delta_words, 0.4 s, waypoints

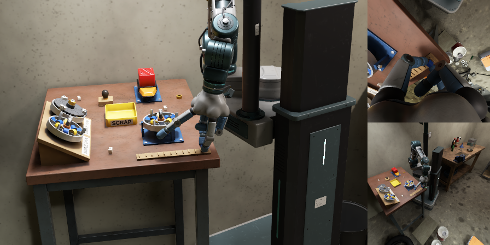R 36 686 1429, -17 98 -3, 15 0 -99, 10, tips 0 -15 158, -23 0 99, 0 14 158, -126 0 136. Base. Camera 714, -1 40 92, 100 3 0

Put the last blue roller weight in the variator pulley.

R up 5 close 10t500507497i500500501m500491495r501500500 B500500500
